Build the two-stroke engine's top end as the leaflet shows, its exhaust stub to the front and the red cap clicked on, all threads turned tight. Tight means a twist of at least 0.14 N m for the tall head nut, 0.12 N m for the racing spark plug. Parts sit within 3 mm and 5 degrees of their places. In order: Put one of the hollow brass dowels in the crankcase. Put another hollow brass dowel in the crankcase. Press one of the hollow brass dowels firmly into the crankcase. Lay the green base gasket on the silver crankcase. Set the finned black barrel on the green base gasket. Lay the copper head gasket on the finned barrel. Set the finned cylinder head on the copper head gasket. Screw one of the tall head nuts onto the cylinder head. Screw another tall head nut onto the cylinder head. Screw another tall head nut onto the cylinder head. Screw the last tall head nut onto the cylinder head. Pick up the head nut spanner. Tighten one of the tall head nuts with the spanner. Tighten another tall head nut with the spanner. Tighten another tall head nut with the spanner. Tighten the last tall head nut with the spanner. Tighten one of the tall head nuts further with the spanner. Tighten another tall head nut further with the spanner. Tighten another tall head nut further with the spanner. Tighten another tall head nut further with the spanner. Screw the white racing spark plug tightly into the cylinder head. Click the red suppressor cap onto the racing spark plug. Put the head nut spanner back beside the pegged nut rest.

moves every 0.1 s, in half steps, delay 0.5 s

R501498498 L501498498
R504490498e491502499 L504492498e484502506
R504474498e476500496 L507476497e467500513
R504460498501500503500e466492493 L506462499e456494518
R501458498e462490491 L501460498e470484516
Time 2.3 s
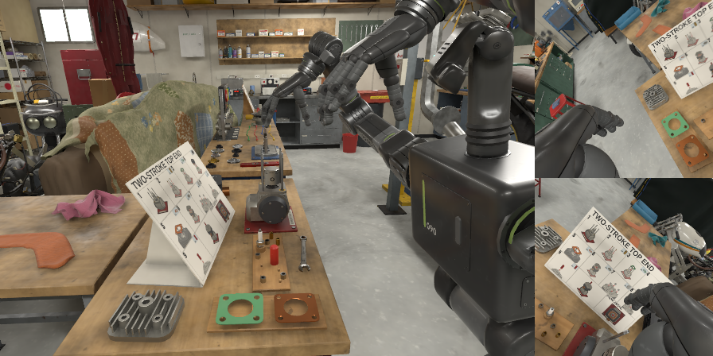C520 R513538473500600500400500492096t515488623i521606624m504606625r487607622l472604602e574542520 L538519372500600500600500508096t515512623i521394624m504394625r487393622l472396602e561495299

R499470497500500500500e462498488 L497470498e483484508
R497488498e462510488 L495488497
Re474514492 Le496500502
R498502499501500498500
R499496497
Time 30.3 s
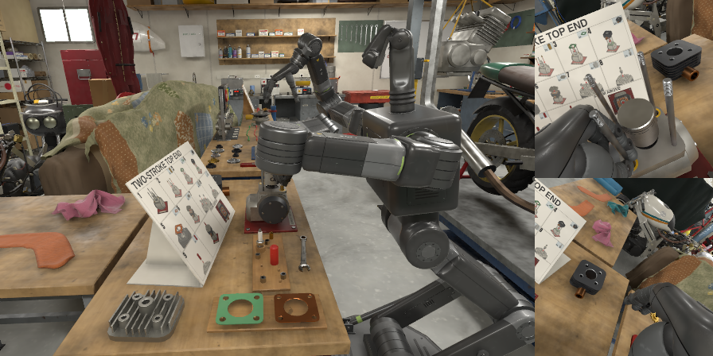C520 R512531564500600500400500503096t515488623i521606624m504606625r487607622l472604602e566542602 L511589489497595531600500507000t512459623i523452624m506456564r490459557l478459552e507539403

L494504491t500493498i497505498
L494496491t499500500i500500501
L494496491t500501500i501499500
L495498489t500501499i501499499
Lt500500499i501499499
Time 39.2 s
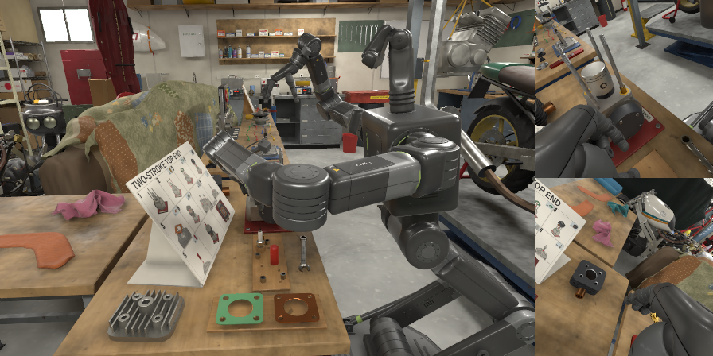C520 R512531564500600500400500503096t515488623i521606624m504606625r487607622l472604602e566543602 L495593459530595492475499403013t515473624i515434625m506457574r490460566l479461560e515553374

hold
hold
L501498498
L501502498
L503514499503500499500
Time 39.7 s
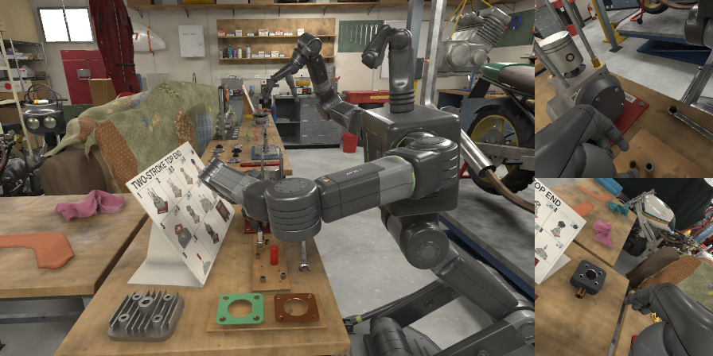C520 R512531563500600500400500503096t515488623i521606624m504606625r487607622l472604602e566542602 L494612458528595487461499408013t515473624i515434625m506457574r490460566l479461560e513562381

L504526501
L503530499
L501524498
L501514498
hold
L503498499
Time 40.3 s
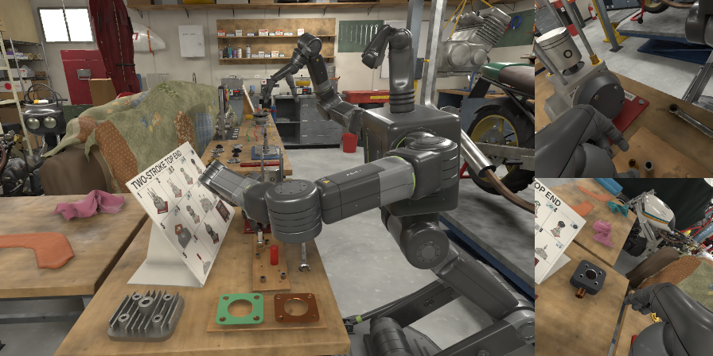C520 R512531564500600500400500503096t515488623i521606624m504606625r487607622l472604602e566542602 L494614458528595488461500408013t515473624i515434625m506457574r490460566l479461560e513563381

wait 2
Lt500494500i500503500
hold
Lt500495500i500504500
Lt500496500i500504500
Lt500496500i500504500
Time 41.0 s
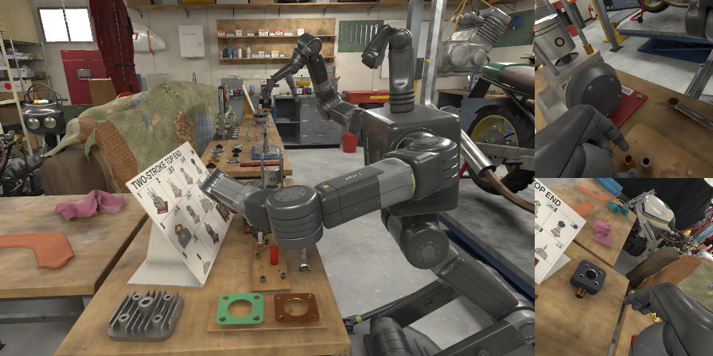C520 R512531564500600500400500503096t515488623i521606624m504606625r487607622l472604602e566542602 L494618458528595488461500408013t515473624i515434625m506457574r490460566l479461560e513566381

Lt500496500i500504500
Lt500495500i501504500
Lt500498499i500502499
Lt500494498i501506498m500500498r500500498l500499498
Lt500493497m500500497r500500497l501500497
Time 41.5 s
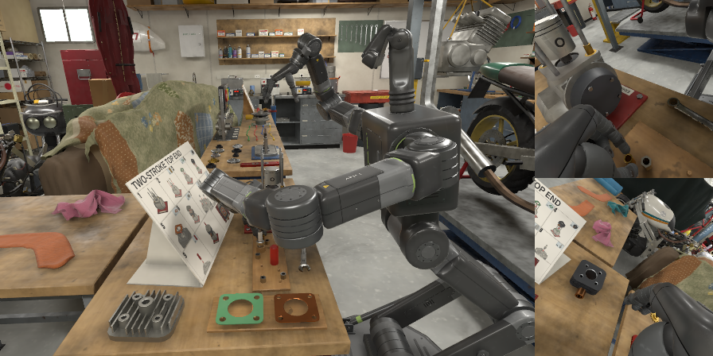C520 R512531564500600500400500503096t515488623i521606624m504606625r487607622l472604602e566543602 L494618458528595488461500408004t515466624i516439625m506457574r490460566l479461560e513566381

Li501507498m500500497r500500497l501500497
Lm500500497r500500497l501500497
Lt501494498m500500497r500500497
Lm500500497r500500497l500500498
Lm500500497r500500497l500499498
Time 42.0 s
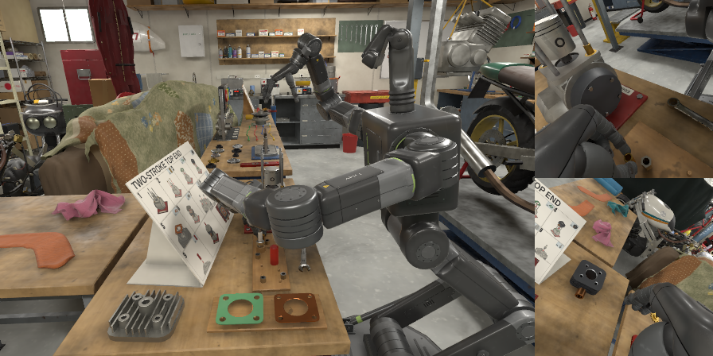C520 R512531564500600500400500503096t515488623i521606624m504606625r487607622l472604602e566543602 L494618458528595488461500408000t515464624i516441625m507456573r490460565l479461559e513566381

L501496498
L501488498m500500497r500499498l500499498
L501480498
L501470498e497482501
L502464497m500499499r500499499l500499500e497476498
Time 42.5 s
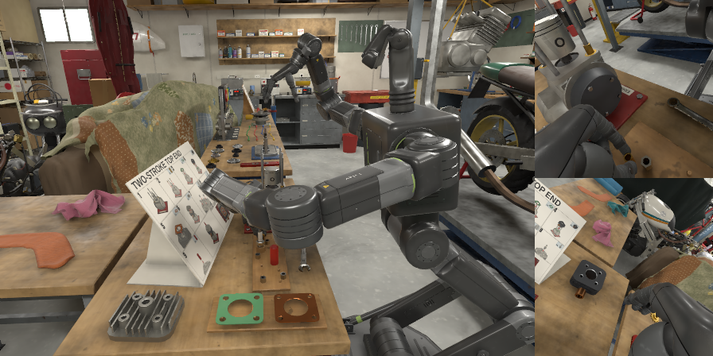C520 R512531564500600500400500503096t515488623i521606624m504606625r487607622l472604602e566543602 L494618458528595488461500408000t515464624i516441625m507456568r490460560l479461555e513566381

L502444497
L502422497
L501392498
L501376498e495440504
L501366498e495432507
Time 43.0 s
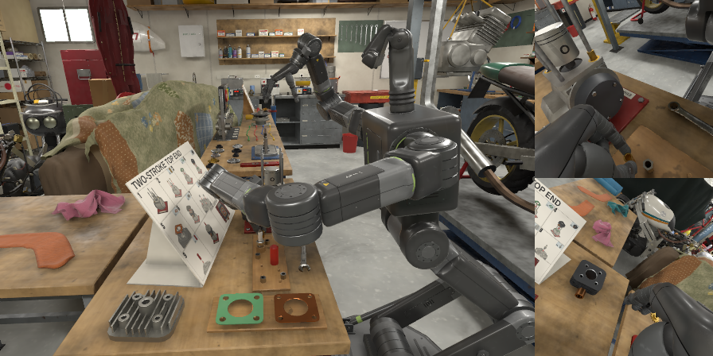C520 R512531564500600500400500503096t515488623i521606624m504606625r487607622l472604602e566542602 L494614458528595488461500408000t515464624i516441625m507456565r490459558l479459552e513565381

L502364501e495432511
L503364507501498498500e495436518
L502370518501496498500e495434528
L501378542500488500500
L500394568500482500500
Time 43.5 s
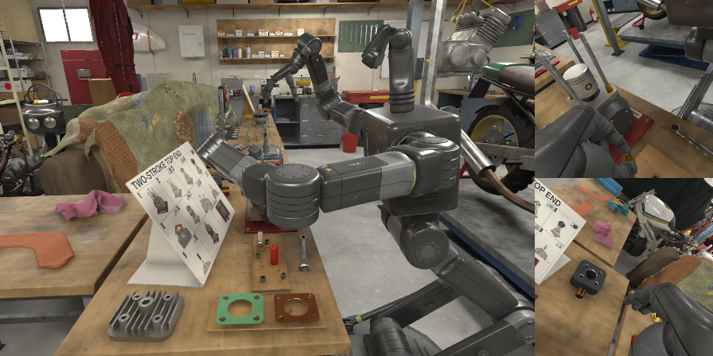C520 R512531564500600500400500503096t515488623i521606624m504606625r487607622l472604602e566542602 L494592458528595488461500408000t515464624i516441625m507455564r490458557l478459552e512555380

L500420595500474500500
L500444614500470500500e491458574
L500464624500466500500e493462578
L499476625500464500500e496466580
L501484622500464500500e499472579
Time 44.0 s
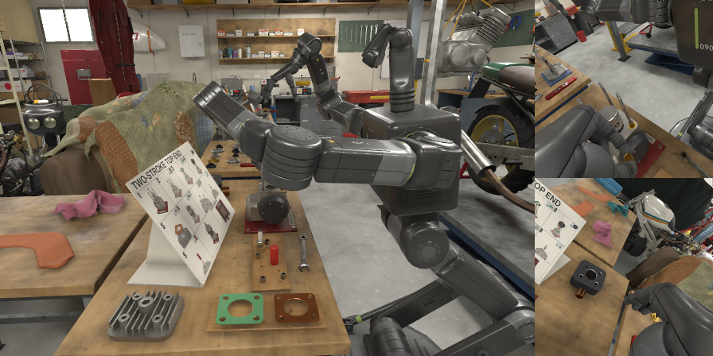C520 R512531563500600500400500503096t515488623i521606624m504606625r487607622l472604602e567542602 L494562463529595490465500406000t515464624i516441625m507455564r490458557l478459552e511539385

L502492610502468501500e502478572
L502516574502478501500
L500534536
L501534506
hold
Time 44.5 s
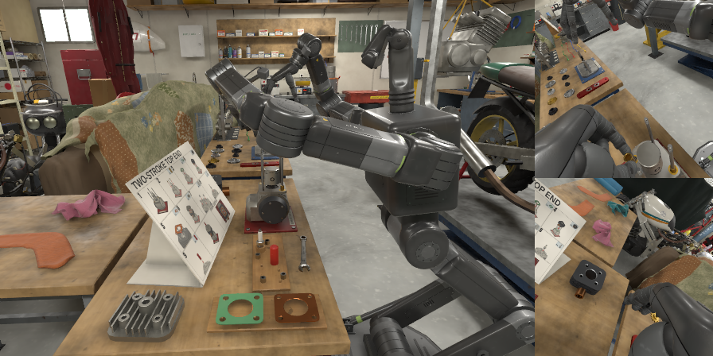C520 R512531564500600500400500503096t515488623i521606624m504606625r487607622l472604602e566542602 L493551492531595497490500400000t515464624i516441625m507455564r490458557l478459552e509529403

hold
hold
L503498499
L501504498
L501512498
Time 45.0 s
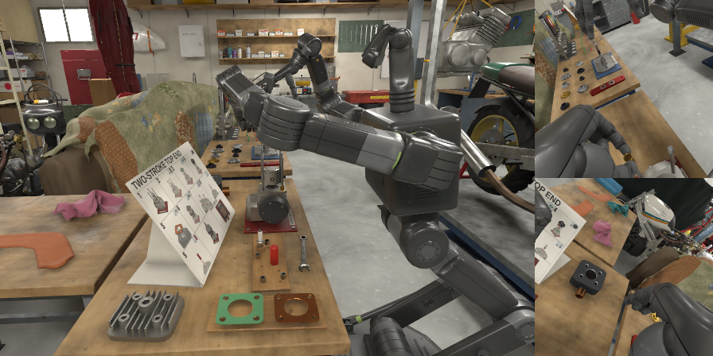C520 R512531563500600500400500503096t515488623i521606624m504606625r487607622l472604602e566542602 L493555505531595501503500400000t515464624i516441625m507455564r490458557l478459552e509528412

L501518498501500498500
L501518498
L501516498
L502512497
L502508497
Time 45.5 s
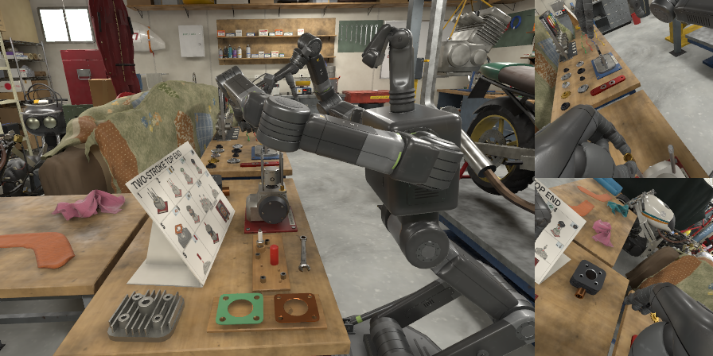C520 R512531564500600500400500503096t515488623i521606624m504606625r487607622l472604602e566542602 L493556505531595501503500400000t515464624i516441625m507455564r490458557l478459552e509529412

L502504497
hold
hold
hold
L503520499
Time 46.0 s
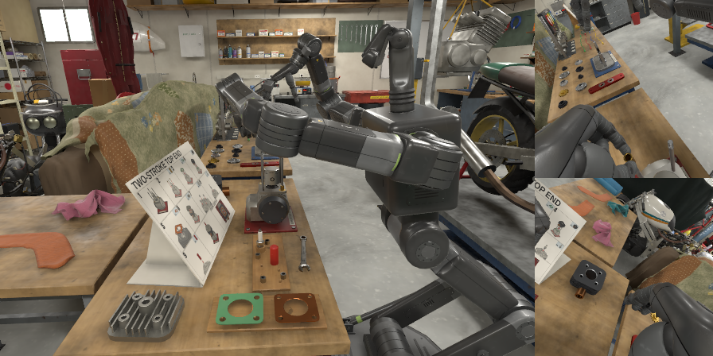C520 R512531564500600500400500503096t515488623i521606624m504606625r487607622l472604602e566542602 L493560505532595501503501400000t515464624i516441625m507455564r490458557l478459552e508531411

L503542499e497518493
L502564497e495526489
L501566498
L501572498
L501572498
L502570497
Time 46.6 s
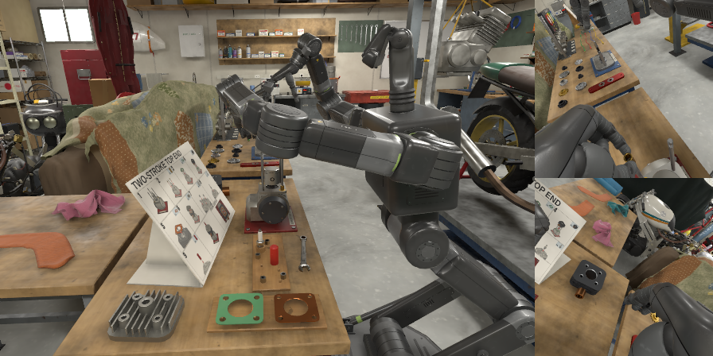C520 R512531564500600500400500503096t515488623i521606624m504606625r487607622l472604602e566542602 L493562505532595501503501400000t515464624i516441625m507455564r490458557l478459552e508532411

L504566498
L502554497e498524499
L501538498
L501518498
hold
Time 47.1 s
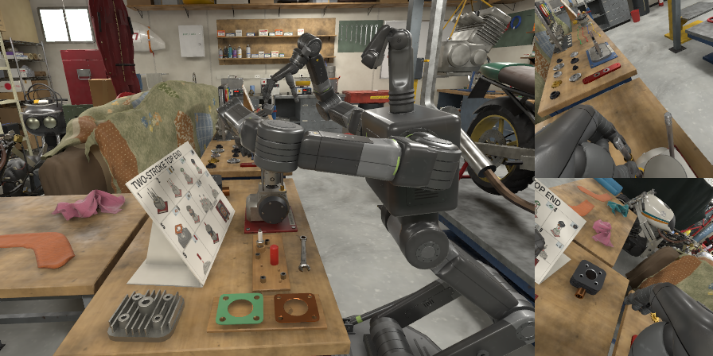C520 R512531564500600500400500503096t515488623i521606624m504606625r487607622l472604602e566542602 L493578505532595501503501400001t515464624i516441625m507455564r490458557l478459552e506540409

hold
hold
Lt501497499i501503499
Lt500501500i500501500
Li500499500
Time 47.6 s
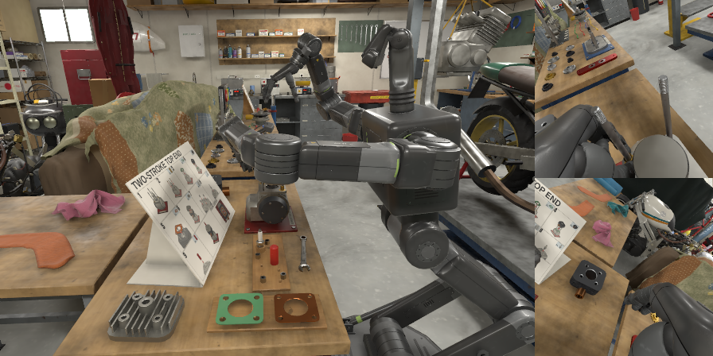C520 R512531564500600500400500503096t515488623i521606624m504606625r487607622l472604602e566542602 L493590505532595501503501400001t515464624i516441625m507455564r490458557l478459552e506546408

Lt500501500i500499500
Li500499500
L502494497
L502492497t500496500i500504500m499501510r500502509l501502507
hold
Lt500496500i500501500
Lt500497499i501504498r500500501
Lt500494498i501508497m500500497r500500497l500500498
hold
Lt501493498r500500497l500500497
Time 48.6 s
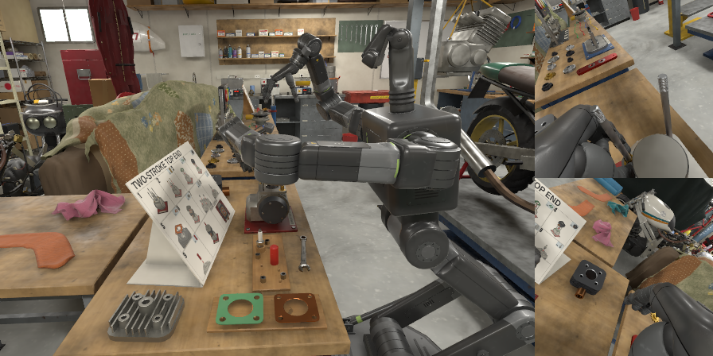C520 R512531564500600500400500503096t515488623i521606624m504606625r487607622l472604602e566542602 L493590505532595501503501400002t515465624i516440626m507456567r490459560l479459554e506546408

Lm500500497r500500497
Lm500500497r500500497l501500498
Lm500500497r500500497l500499498
Lm500500497r500499498l500499498
hold
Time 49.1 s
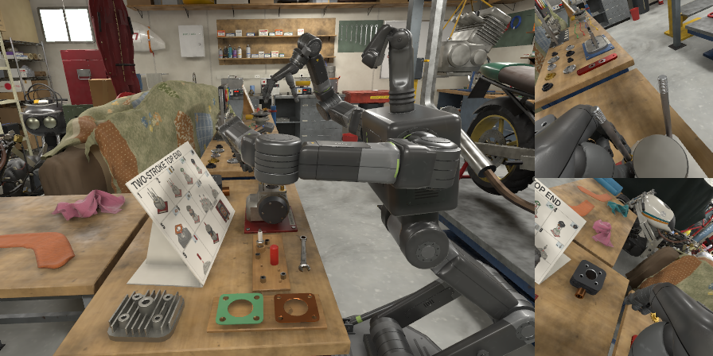C520 R512531564500600500400500503096t515488623i521606624m504606625r487607622l472604602e566542602 L493590505532595501503501400000t515464624i516442625m506456572r490460564l479461558e506546408

Lm500500497r499499499l500499498
Lt501491497i501509498r499499499
Lt502484494i503515495
Lt502480492i503519492m500500499r500499499
L501502498m500499499r500499498l500500499
L501508498i504520492m500499498
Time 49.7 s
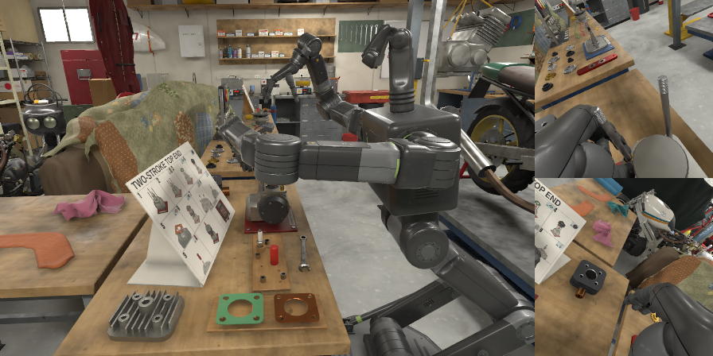C520 R512531564500600500400500503096t515488623i521606624m504606625r487607622l472604602e566542602 L493589505532595501503501400000t515464624i516442625m506456567r491460559l479460554e506546408

L501512498r500499499
L501514498r500499499
L503516499
L503518499
Lt504481493
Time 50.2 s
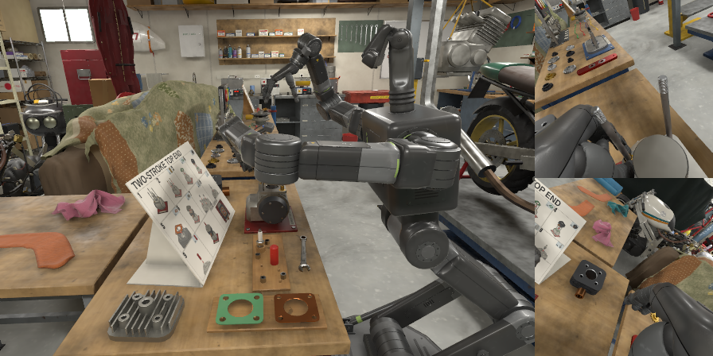C520 R512531564500600500400500503096t515488623i521606624m504606625r487607622l472604602e566542602 L493590505532595501503501400000t515463624i516442625m506455564r490458557l478459552e506546408

hold
hold
L504520498t505481493
L504524498
L504526498t502482493
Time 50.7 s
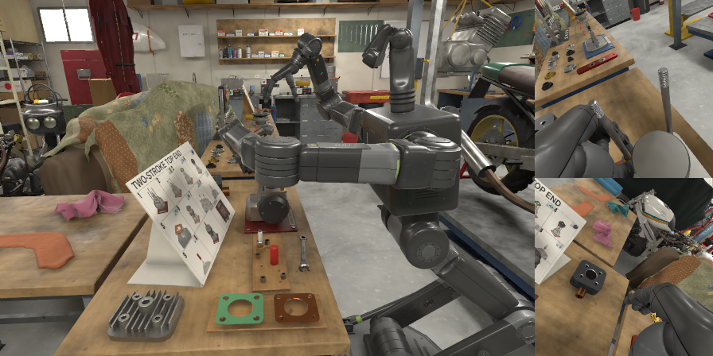C520 R512531563500600500400500503096t515488623i521606624m504606625r487607622l472604602e566542602 L493591505532595502503501400000t514462624i521443626m506455563r490457556l478459551e506547408

hold
hold
hold
L504510498t501491497i498511496
L506498499t500499500i500500501
L504496498t500501500i501499500
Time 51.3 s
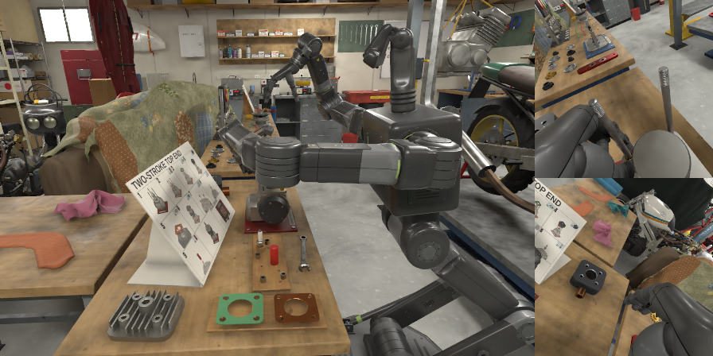C520 R512531563500600500400500503096t515488623i521606624m504606625r487607622l472604602e567542602 L493591505531595502503501400000t515462623i521442626m506455563r490457556l478459551e506548409

L504496498t501501500i501499500
Lt501501499i501498499
L504494498t501501500
L501484498i500499500
L501474498t500500501i496501500m500502512r500503510l501502508
L501478498t500497501i495504500
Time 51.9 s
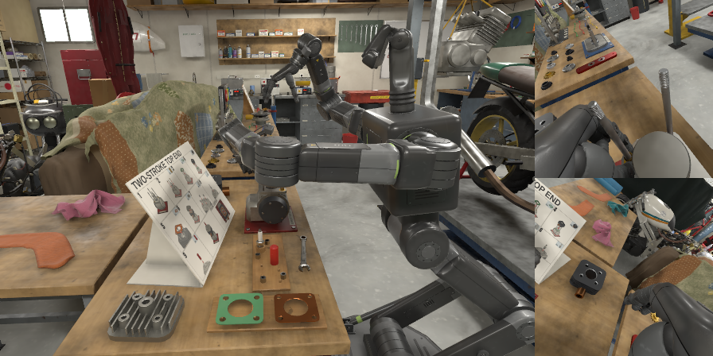C520 R512531564500600500400500503096t515488623i521606624m504606625r487607622l472604602e566543602 L493591505532595501503500400001t514464624i520441627m506455563r490457556l478459551e506548409

Li496505500
Lt500496500i499506500
Lt500495500i500507500
Lt500497499i501505498m500500499
Lt501493497i502509496m500500497r500499498l500500498
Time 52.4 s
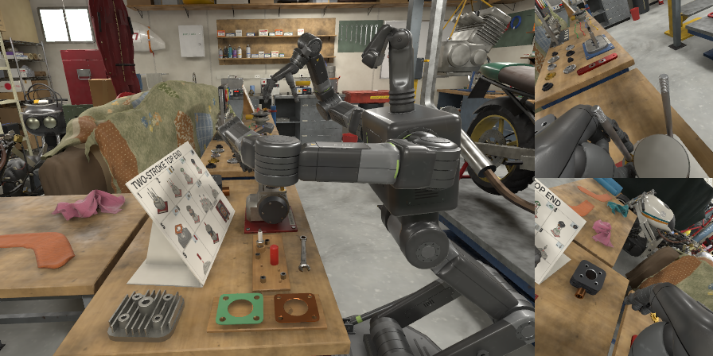C520 R512531564500600500400500503096t515488623i521606624m504606625r487607622l472604602e566542602 L493589505532595501503501400003t515465624i520439626m506456566r490459559l478460553e506547408

Lt501492497r500500497
Lm500500497r500500497l501500497
Lt501493498m500500497r500500497
Lm500500497r500500497l501500498
Lm500500497r500500497l500500498
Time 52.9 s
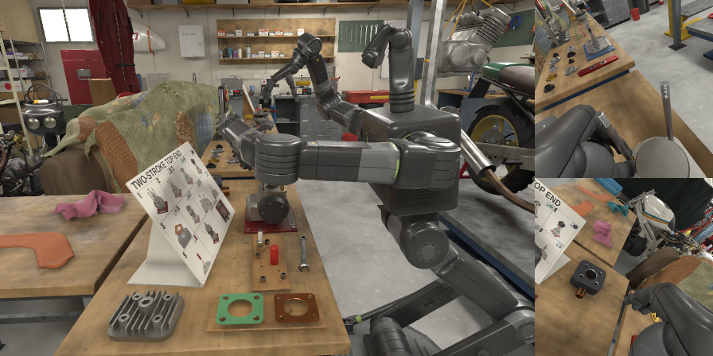C520 R512531564500600500400500503096t515488623i521606624m504606625r487607622l472604602e566542602 L493588505532595502503501400000t515463625i516444627m506457574r490460566l479461559e506546408

hold
Lm500500497r500499498l500499498
hold
hold
L502502497t501490497i501512496m500499498r500499499l500499499
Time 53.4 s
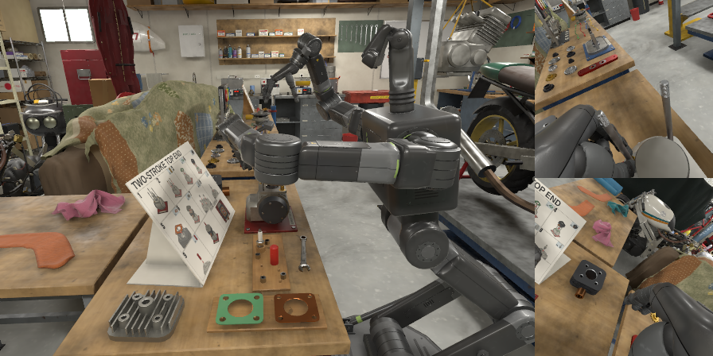C520 R512531564500600500400500503096t515488623i521606624m504606625r487607622l472604602e566542602 L493588505532595501503501400000t515462624i517444626m506457569r490460562l479461556e506546408

L502508497t502487495i502515494r500499498e499494504
L501512498m500499498l500499499e501500503
L501518498t502487495r499499498l500499499
L502522497
L502526497
hold
L503522495497500501500
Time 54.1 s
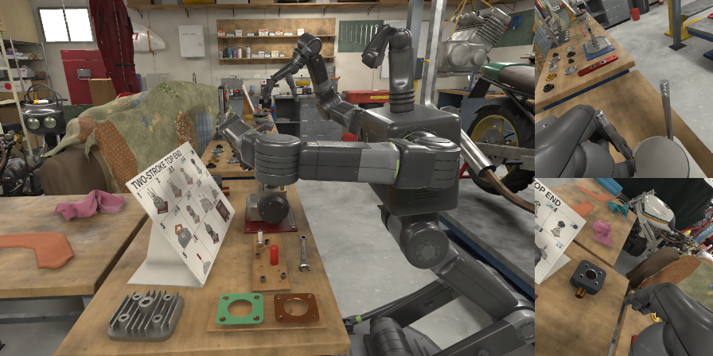C520 R512531564500600500400500503096t515488623i521606624m504606625r487607622l472604602e566542602 L493588505532595502503501400000t515461624i516444626m506456564r490459558l479459552e506546408

hold
hold
L505522496
L505526496
Lt500487496i501512496r500499500
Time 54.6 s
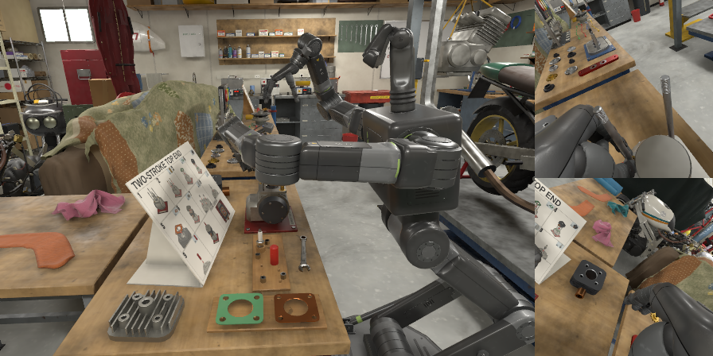C520 R512531563500600500400500503096t515488623i521606624m504606625r487607622l472604602e567542602 L493589505532595503503502400000t516462624i517446625m506455563r490458556l478458551e506547409

Lt500493498i501506498m500500501l500501500
Lm500501502r500500502l501501502
hold
Lm500501503r500501503l501501502
L508520498
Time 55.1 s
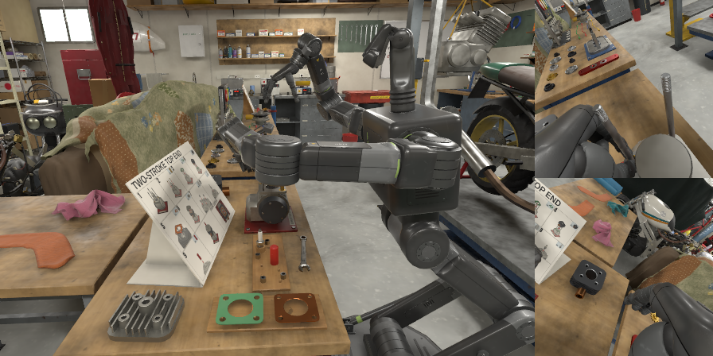C520 R512531563500600500400500503096t515488623i521606624m504606625r487607622l472604602e567542602 L493590505531595503503502400000t516462624i517446625m506455563r490458556l478458551e506547409

L509518497t500490498i501511497
L511520498t500489497i501512496m500499500
Lt501488496i502513495m500499499r500500499l500500499
L508520498t501487496i502515495m500499498r500499498l500499499
Lt501486495i503516494m500500498l500499498
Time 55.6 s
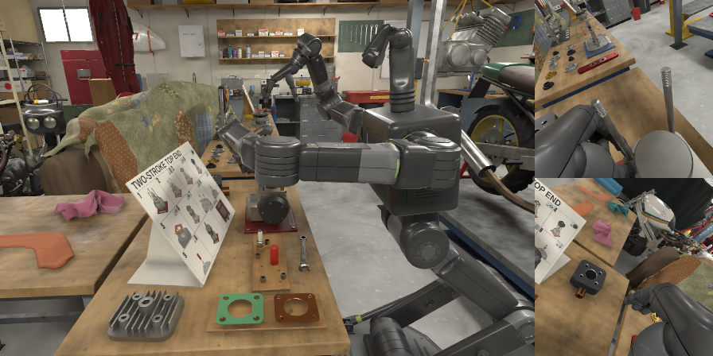C520 R512531564500600500400500503096t515488623i521606624m504606625r487607622l472604602e567542602 L492591505532595502503501400000t516463624i517443626m506456567r490458559l479459554e506547409

hold
L508518498t501488497i502512496m500500499r500500499
L507508497t500496499i500504499l500500501
L505498496t500501500i500499500m500500501r500500501
L504496498i500499500r500500501
L504496498t500502500i500498500
Lt500502500i499498500
L502494497t500505500i499494500m500500501r500501501l500501501
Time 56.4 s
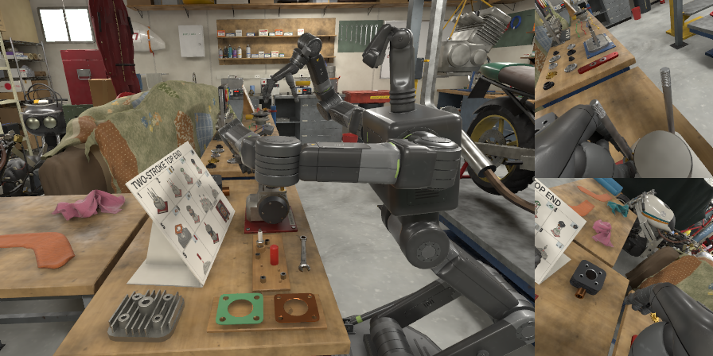C520 R512531563500600500400500503096t515488623i521606624m504606625r487607622l472604602e567542602 L492591505531595502503501400000t516463624i516443626m506455565r490458558l478459552e506547409

L495486497t500506500i499494499m500501503r500502503l501502503
L487474498t500504500m500501505r500501505l501501504
L474458499i500498500m500501505l501501504
L462444498r500500504
L456422497m500500502r500500502l500500502e503462531
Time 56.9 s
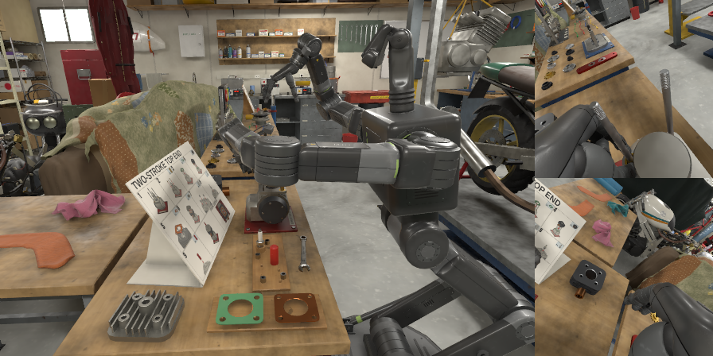C520 R512531564500600500400500503096t515488623i521606624m504606625r487607622l472604602e566542602 L493591505532595501503500400004t515466625i516440626m506455566r490458558l478459553e506547409

L459408496i500501500m500500502r500500502e506454533
L469410496e507456532
L478430497e508468527
L489460498e504478522
L497482498e503492509
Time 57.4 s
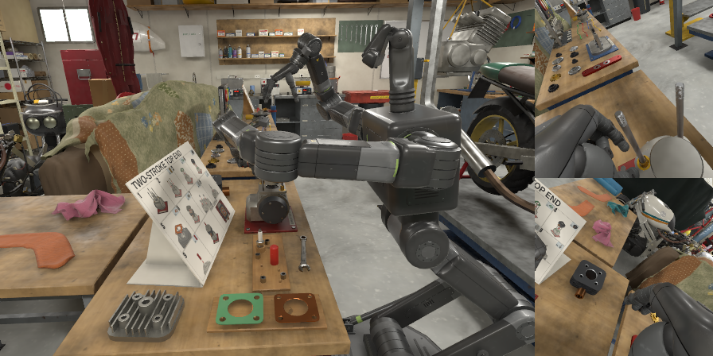C520 R512531564500600500400500503096t515488623i521606624m504606625r487607622l472604602e566542602 L488584505532595501503500400011t515471624i515434626m507457572r490459564l479461558e506545411

hold
hold
Lr500501500
hold
hold
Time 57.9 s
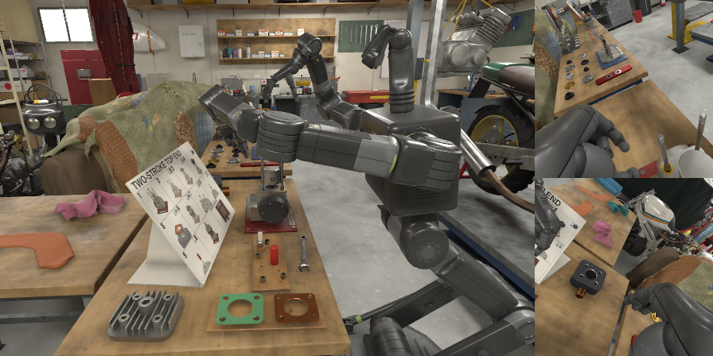C520 R512531564500600500400500503096t515488623i521606624m504606625r487607622l472604602e566542602 L481567505532595501503501400011t515471624i515435626m507457574r490459566l478461559e507536417

L501500498
hold
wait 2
L507474493500492500500
L513450487500482500500
L526438472500460500500
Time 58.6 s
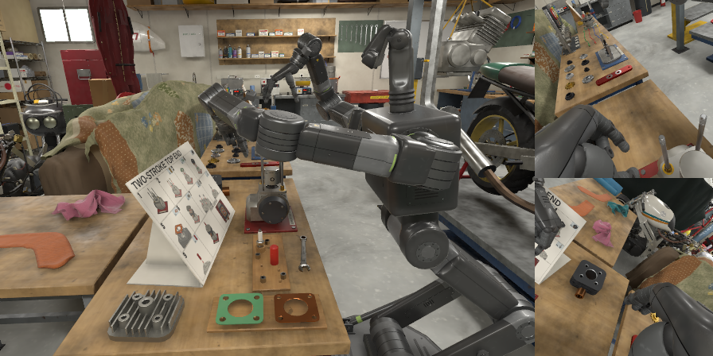C520 R512531564500600500400500503096t515488623i521606624m504606625r487607622l472604602e566542602 L481567505532595501503500400011t515471624i515435626m507457574r490460566l478461559e507536417

L543448459500440500500e523436392
L557468445500424500500e541420373
L563482439500416500500e561406379
L569492438501414498500e577396402
L568492443501414498500
L568496443501414498500
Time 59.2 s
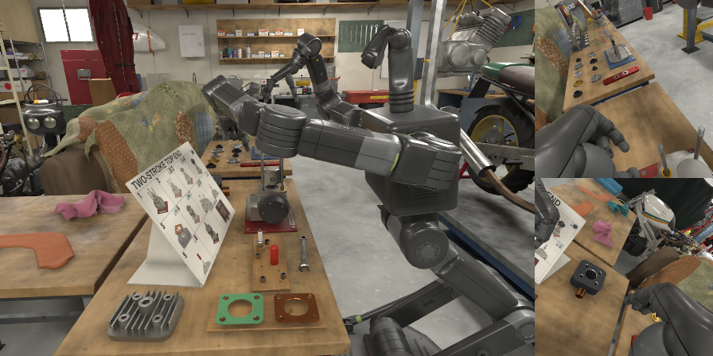C520 R512531564500600500400500503096t515488623i521606624m504606625r487607622l472604602e566542602 L482560503531595505515500401011t515471624i515435626m507457574r490460566l478461559e508531411

L566504446501414498500
L560534451501416498500
L553568459498422499500
L543600469498432499500e524450575
L531610480500444500500
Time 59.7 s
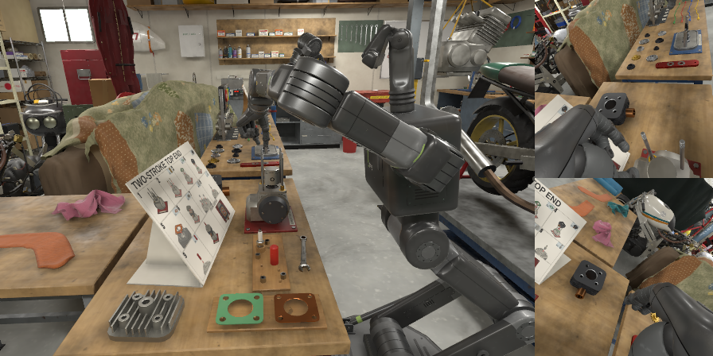C520 R512531563500600500400500503096t515488623i521606624m504606625r487607622l472604602e566542602 L496555490521595523572501431011t515471624i515435626m507457574r490460566l478461559e523509385

L519608496501460498500e451516585
L511594512501474498500t500499500i500502500e423554571
L505572525t500498500e419568554
L500548532e436564544
L498524535e461540536
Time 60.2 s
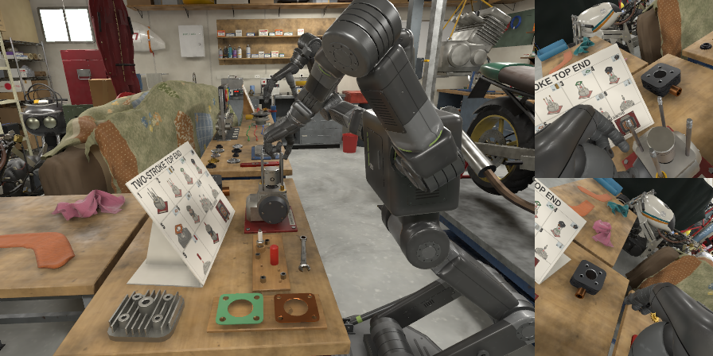C520 R512531564500600500400500503096t515488623i521606624m504606625r487607622l472604602e566542602 L509566480503595531599500488011t515471624i515435626m507457574r490460566l478461559e539489390

L498510535t500498500i500502500
L500502524
Lt500499500
hold
hold
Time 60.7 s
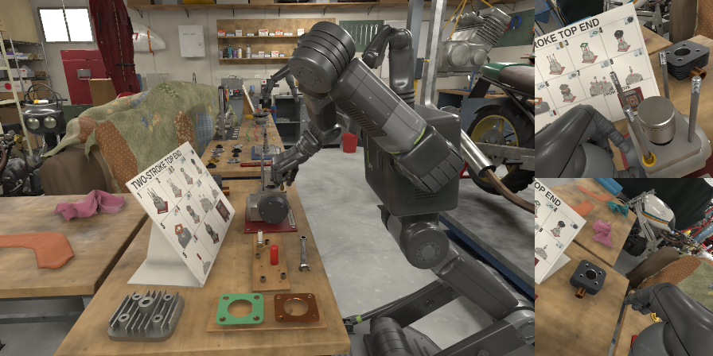C520 R512531564500600500400500503096t515488623i521606624m504606625r487607622l472604602e566542602 L511587483498595532600500508008t515470624i515437626m507457574r490460566l478461559e525499405

hold
hold
Lt500495500i501507500
hold
L501498498t500495500i501508500
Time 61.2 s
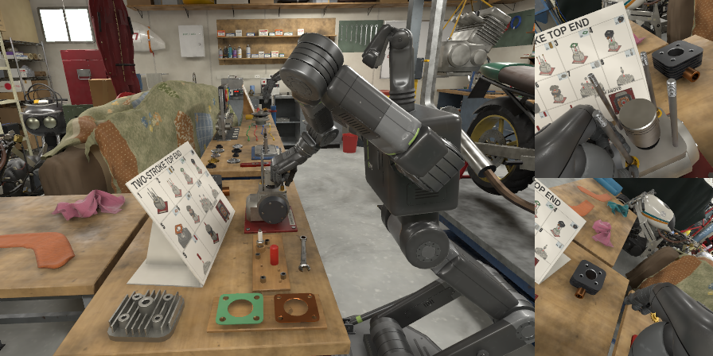C520 R512531564500600500400500503096t515488623i521606624m504606625r487607622l472604602e566542602 L511588488498595532600500508006t515468625i515438626m507457574r490460566l478461559e522502410

Lt500495500i500502499
Lt500498500i500503499
Lt500495498i501508497r500500499
Lt501493497i502512497m500500497r500500497l501500497
hold
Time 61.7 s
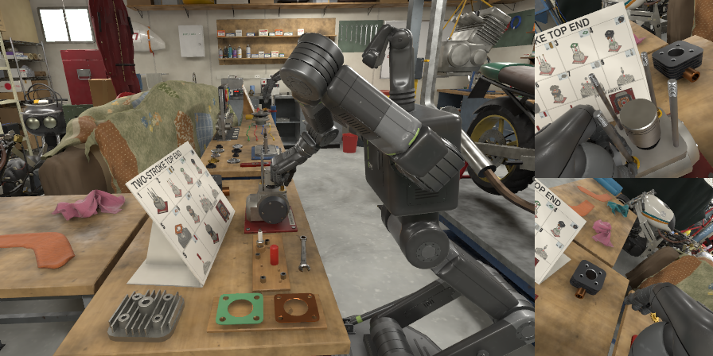C520 R512531564500600500400500503096t515488623i521606624m504606625r487607622l472604602e566542602 L510588488498595532600500508000t515464625i516443627m507457574r490460566l478461559e522502410

Lm500500497r500500497
Lt501492497i502511496m500500497r500500497l500500498
L504502498t502487496i503516494m500500497r500500497l500500498
L503508499t502484495i503518493m500500497r500500497l500499498e487518501
L504512498m500500497r500499497l501499498e482528502
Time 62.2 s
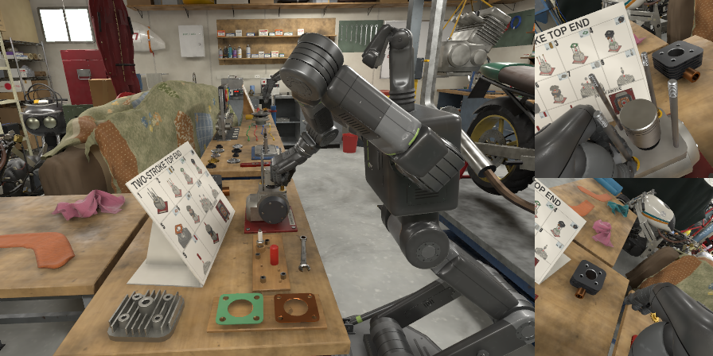C520 R512531564500600500400500503096t515488623i521606624m504606625r487607622l472604602e566542602 L510588488498595532600500508000t515463624i516444626m507457572r490460564l479461558e522502410

L503516499m500500497l500499498e477534499
L504520498m500500497r500499498l500499498e477534501
L503524499m500499498e478534504
Le484526506
Li502517493m500499499r499499499l500499499
L504518491t498487495i501515494m500499499
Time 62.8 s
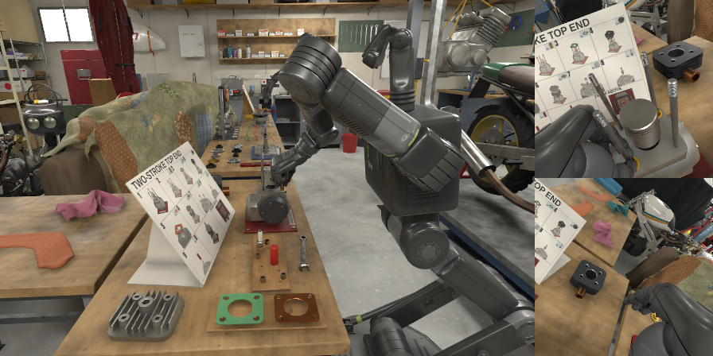C520 R512531563500600500400500503096t515488623i521606624m504606625r487607622l472604602e566542602 L510589488497595532600500508000t515462624i518446626m507457567r490460559l479460554e521504409

Li500513494r500499499
Lr500498499
L503502485t497492497i503513495r500499500
L503494485t495500499i500504498m500501504r500500503l500501501
L503492488t494509501i497493500m500500507r500502508l501502504
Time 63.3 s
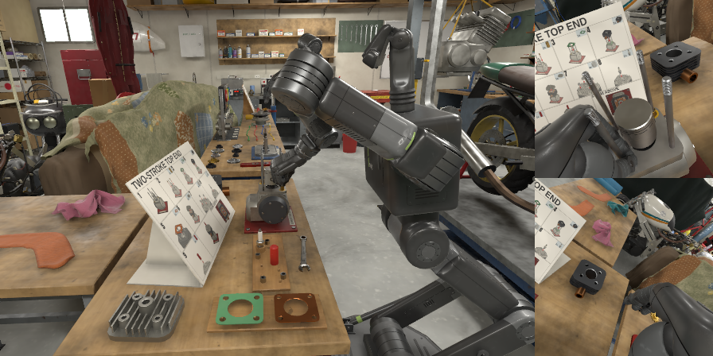C520 R512531564500600500400500503096t515488623i521606624m504606625r487607622l472604602e566543602 L510590490497594533600500508000t520457623i519451625m507456564r490459557l478458552e518509409

L502492489t494513502i496487500m500501509r500501505l501502505
Lt493512502i497488500m500501508l500501503
Lt496508500i498492499r500500502l500500502
Lt499502500i498498500l500500502
Li499501500r500500502
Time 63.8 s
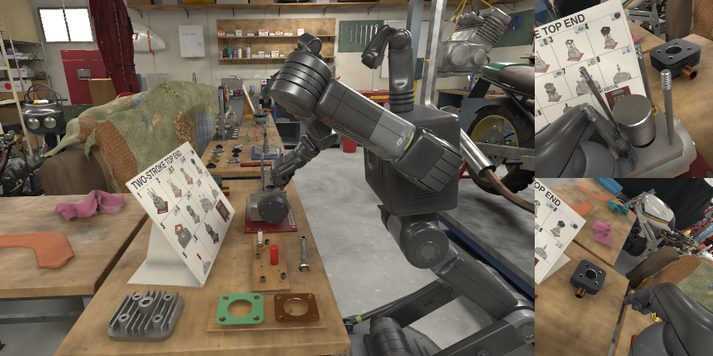C520 R512531564500600500400500503096t515488623i521606624m504606625r487607622l472604602e566542602 L510591490498595532600500508000t522456623i521450625m507455564r490458557l478458551e517509409

L501498498r500500502l500500502
L501492496
L502488494i500501500r500501501
L502486497l501501501
L501488498
